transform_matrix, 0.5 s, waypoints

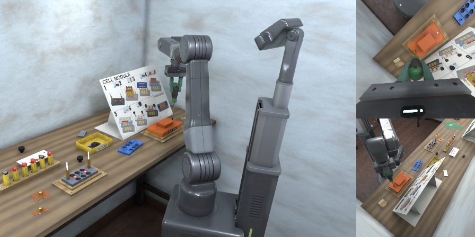R 257 -491 1033, 0 0 -100, 86 51 0, 31. Base. Camera 15 1059 1587, 12 -90 -41, -98 -17 8
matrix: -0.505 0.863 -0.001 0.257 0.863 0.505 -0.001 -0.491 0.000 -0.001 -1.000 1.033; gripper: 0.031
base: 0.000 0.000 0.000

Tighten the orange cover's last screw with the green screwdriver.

matrix: -0.147 0.989 0.008 0.258 0.989 0.147 0.006 -0.490 0.005 0.009 -1.000 1.033; gripper: 0.022
